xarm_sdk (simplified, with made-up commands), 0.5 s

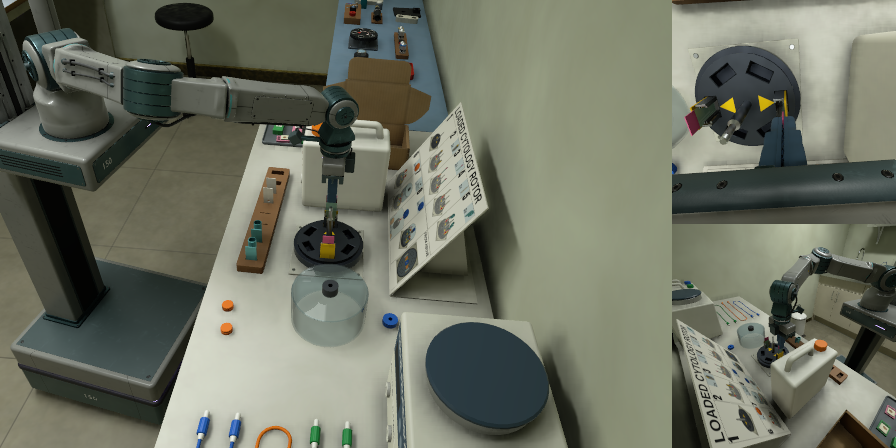R 692 8 125, 0 -1 -100, -20 98 -1, 0. Base. Camera 903 -927 857, -16 75 -65, 97 25 6
arm.set_servo_cartesian([692.2, 8.3, 124.6, -179.4, 0.1, -168.2])
arm.set_gripper_position(3)
base.move(0.0, 0.0, 0.0)

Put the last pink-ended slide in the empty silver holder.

arm.set_servo_cartesian([692.3, 8.6, 111.7, -179.0, 0.2, -168.2])
arm.set_gripper_position(29)
